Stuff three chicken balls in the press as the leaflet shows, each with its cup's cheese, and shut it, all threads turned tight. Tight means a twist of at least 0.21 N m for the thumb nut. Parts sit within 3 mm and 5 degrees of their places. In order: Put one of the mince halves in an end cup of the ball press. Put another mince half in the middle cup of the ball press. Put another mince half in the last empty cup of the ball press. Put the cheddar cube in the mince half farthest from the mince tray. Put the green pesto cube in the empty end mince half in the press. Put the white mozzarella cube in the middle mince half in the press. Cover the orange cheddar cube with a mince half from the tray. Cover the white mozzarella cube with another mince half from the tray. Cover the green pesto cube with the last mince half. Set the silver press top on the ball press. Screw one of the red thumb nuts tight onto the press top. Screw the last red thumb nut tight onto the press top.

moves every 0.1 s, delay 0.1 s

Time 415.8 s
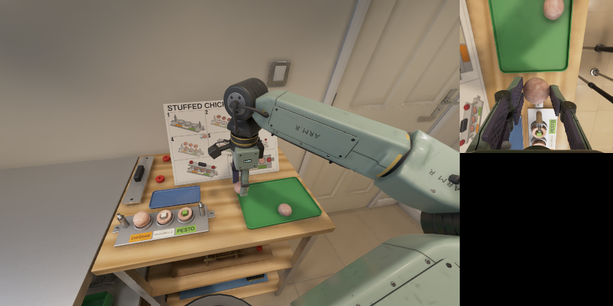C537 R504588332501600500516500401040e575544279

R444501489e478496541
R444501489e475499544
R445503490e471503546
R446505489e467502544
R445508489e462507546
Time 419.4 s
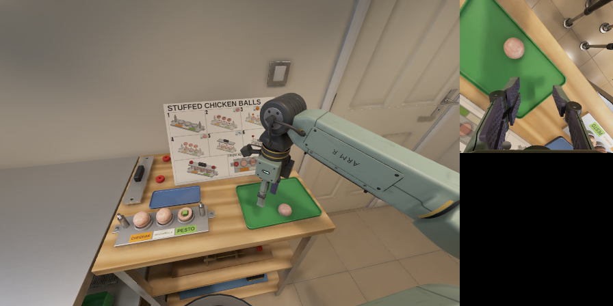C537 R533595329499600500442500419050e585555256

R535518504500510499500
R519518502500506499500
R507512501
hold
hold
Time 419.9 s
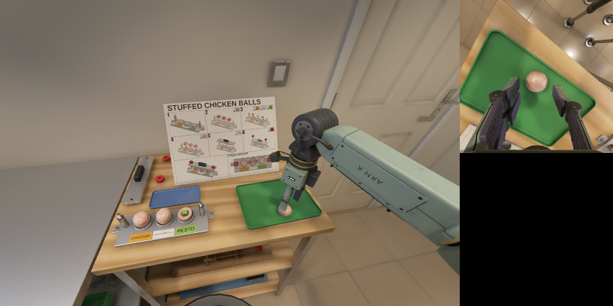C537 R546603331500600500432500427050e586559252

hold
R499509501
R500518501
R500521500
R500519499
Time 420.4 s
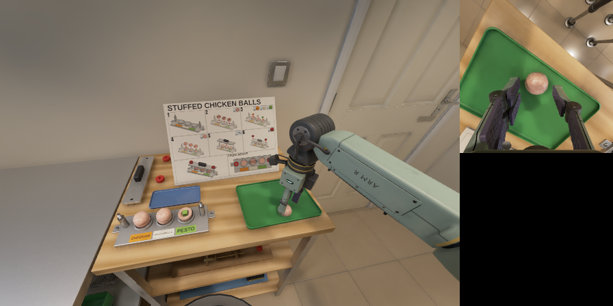C537 R546606331500600500432500427050e586561252

R499512500
R500505500
R500501500
R500500500500500500489
hold
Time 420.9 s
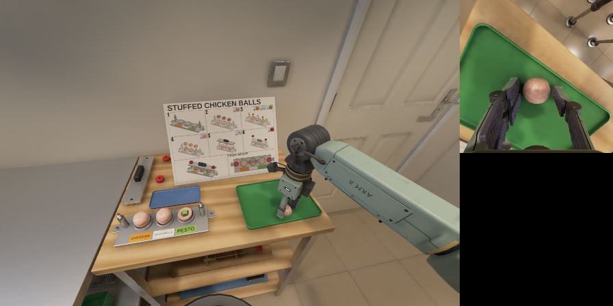C537 R546612331500600500432500427050e587564252

hold
hold
R500499500
R500493500
R500486500
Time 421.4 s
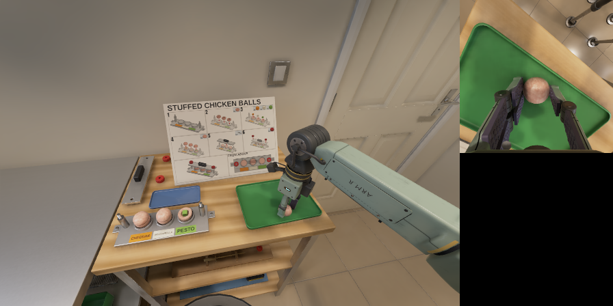C537 R546612331500600500432500427040e587563252

R500483500
R500484500
R500490500
hold
hold
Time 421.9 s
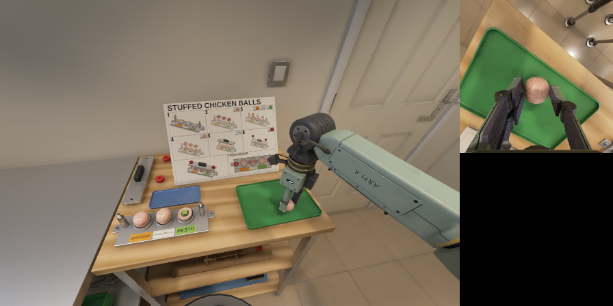C537 R546604331500600500432500427040e586560252

hold
R500491500500497500500
R498480500500494500500e496482497
R491469499501491500500e491470498
R483463498500488500500e491473504
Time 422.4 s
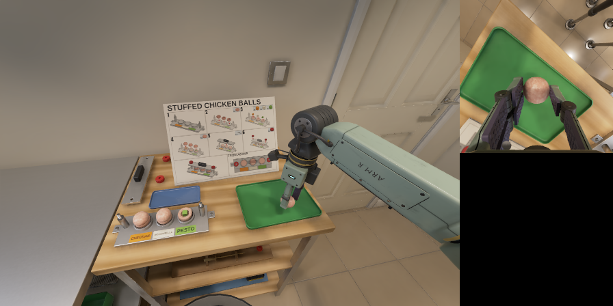C537 R544597331500600500438500422040e584553251

R471471498500486500500e493482513
R461485498500486500500
R452494496500486500500
R449499496500487501500e495499531
R448500496499487501500e493499536
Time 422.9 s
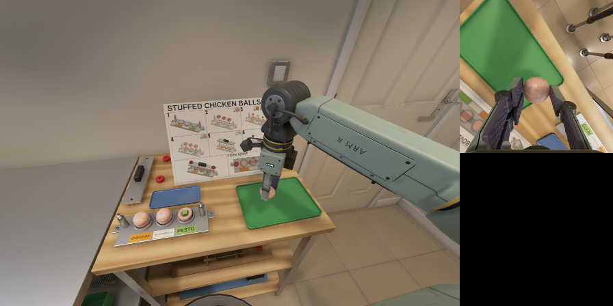C537 R522588329500600501460501408040e581547263

R447501496499486501500
R446500496500486500500
R446500496500486500500
R447500495500487501500
R447501496500487501500e476496543
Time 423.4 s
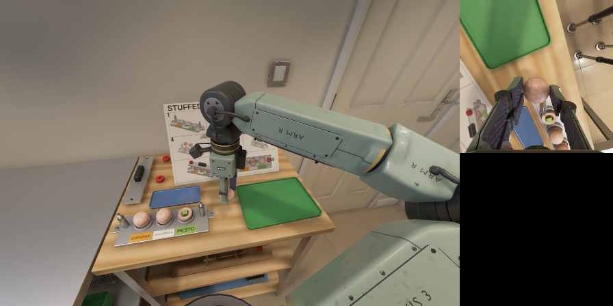C537 R496588327501600500483500401040e574543280

R448502496500486501500e473506550
R450504496500486501500e470511551
R459513497500487501500e474511540
R470524498500487501500e481510527
R483531499500490501500
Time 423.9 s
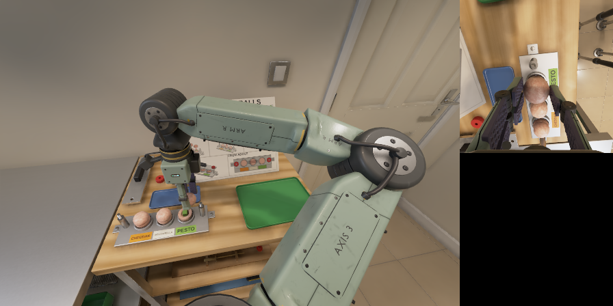C537 R469594325501600500511500401040e557545307

R493532499500494501500
R498524500
R500515500
R501507500
R501502500500500500509
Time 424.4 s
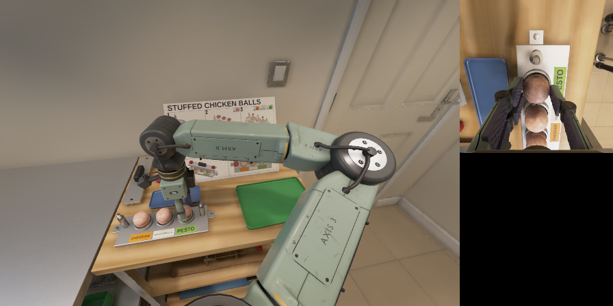C537 R467605324500600500517500401040e557550310

hold
hold
R500500500
hold
hold
hold
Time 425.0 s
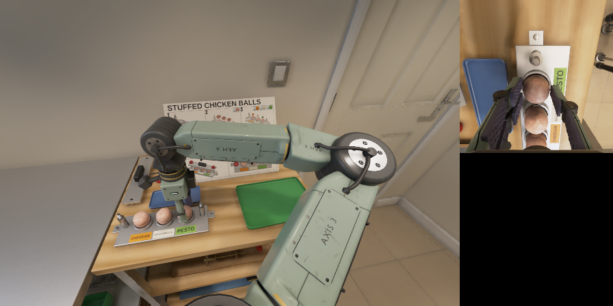C537 R467605324500600500517500401049e557550310

hold
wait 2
R500491500500502500500
R498483501500506500500
R491481507500517500500e489493506
R482484515500527500487e480495514
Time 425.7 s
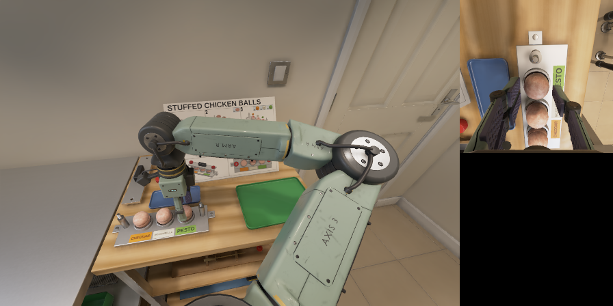C537 R467601325500600500512500401049e556547309

R471489524500531500500e470497523
R463493530500531500500e461498527
R459496533500531500500e459495524
R458498534501532500500e456502525
R457499534501533500500e455502522
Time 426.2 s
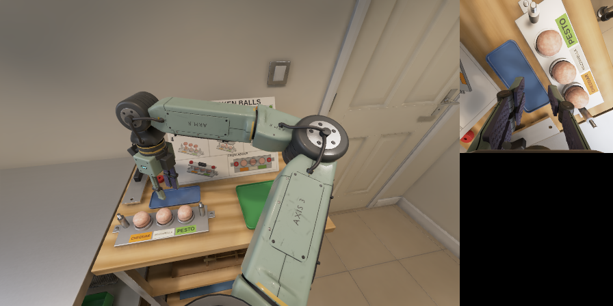C537 R449595340500600500453500412036e534546323

R458500533501532500500e455497516
R457500534501532500500e454496513
R459500534501532501500e454508515
R458502534501533501500e453510513
R461504531501530500500e454505507
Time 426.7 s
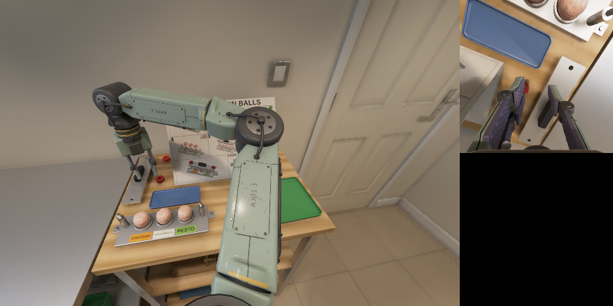C537 R426595358500600499411500455036e509548332

R469505525501523500500
R480506517501514500500
R490504509
R497501503502501501500
hold
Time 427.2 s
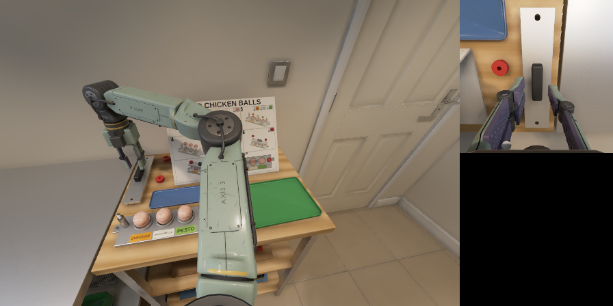C537 R414597367501600499401500483036e496549333

R501500500
R500502500500500500500
R500510500
R500519500
R500524500
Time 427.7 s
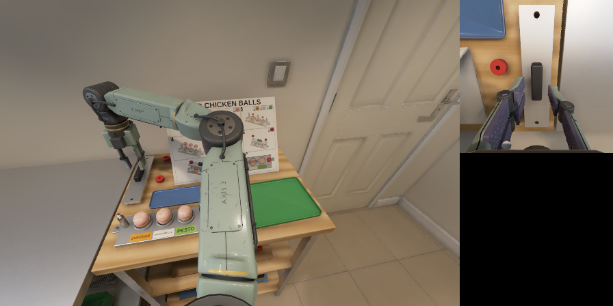C537 R414599367500600500401500483036e497549333

R500523500
R500515500
R501506500
R500501500
hold
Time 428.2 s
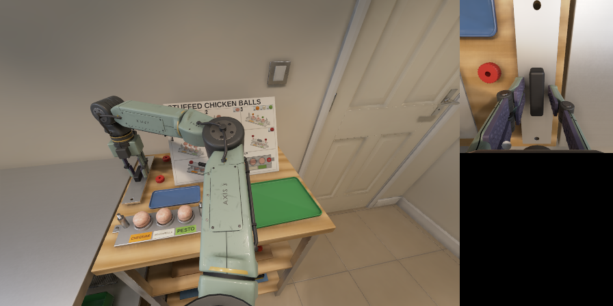C537 R414608367500600500401500483036e498553334

R500500500500500500472
hold
R500500500
hold
hold
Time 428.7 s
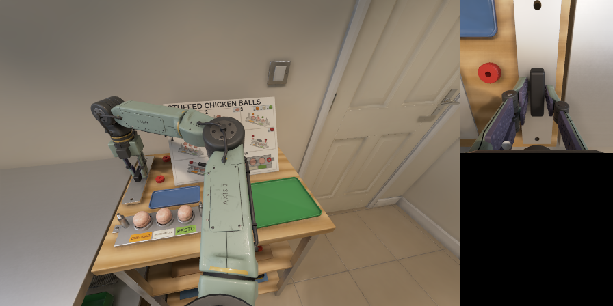C537 R414608367500600500401500483020e498553334

hold
hold
hold
R500499500
R500493500
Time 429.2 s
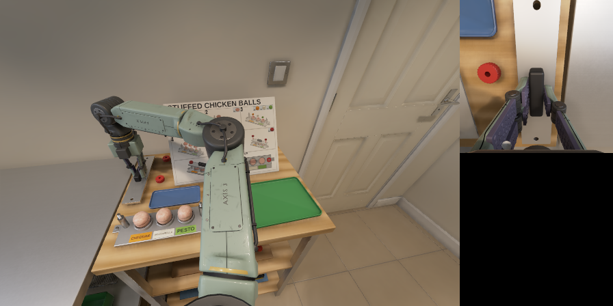C537 R414608367500600500401500483020e498553334

R500486500
R500481500
R500480500
R500487500
hold
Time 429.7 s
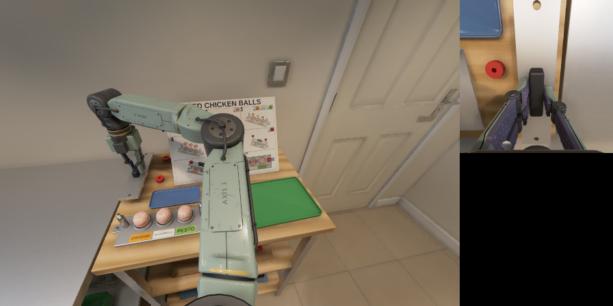C537 R414601367500600500401500484019e497550333

hold
R502491497500493500500
R506482492500484500500
R515478482500475500500
R524479472500468500500
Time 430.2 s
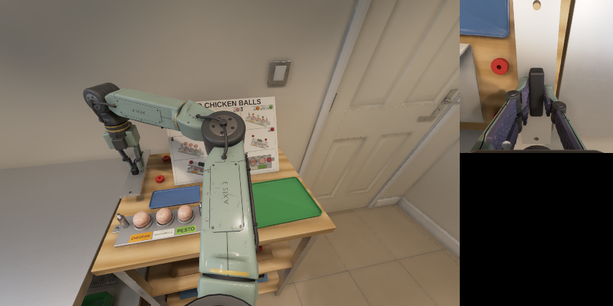C537 R416596365500600501405500468019e501548332

R530484465499464500500
R533489461499464500500
R533493460499464500500
R534495459499464499500
R534497460499464499500
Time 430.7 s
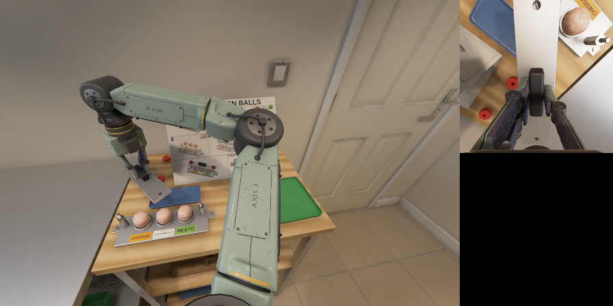C537 R430590348499600501440500420019e518547330

R533498460499464499500e532517496
R532500461499464499500e530516495
R531501464499466500500e531503487
R524504472499475500500e524500488
R515505482499485499500e514503494
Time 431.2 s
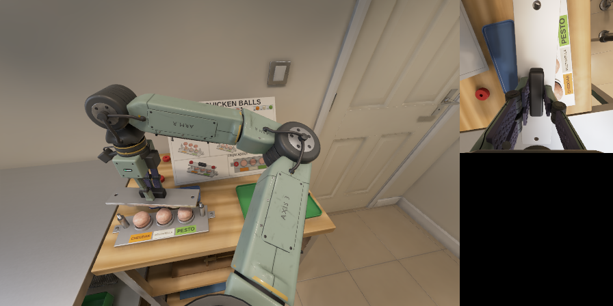C537 R448590327499600501502501400019e536552325

R506504492499494499500
hold
R500499499500500500500
hold
hold
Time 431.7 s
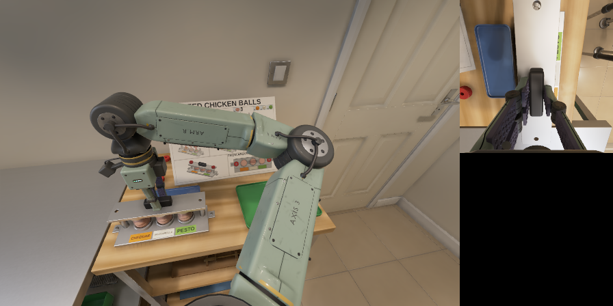C537 R452592322500600500516500401019e540553323

R500501500
R500504500500499500500
R500506500
R500505500
R500505500
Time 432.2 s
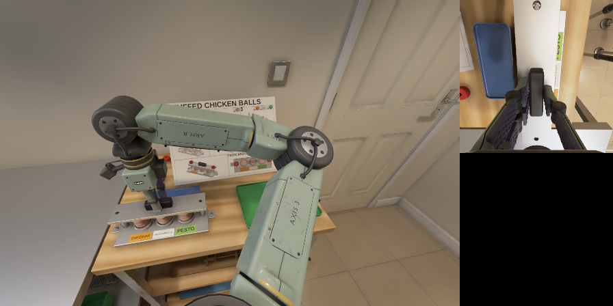C537 R452594322500600500517500401019e540554324

R500505500
R500505500
R500504500
hold
hold
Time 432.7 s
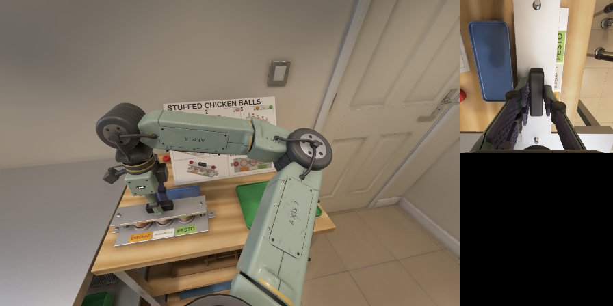C537 R452597322500600500517500401019e540556324

hold
R500500500500500500516
hold
hold
hold
hold
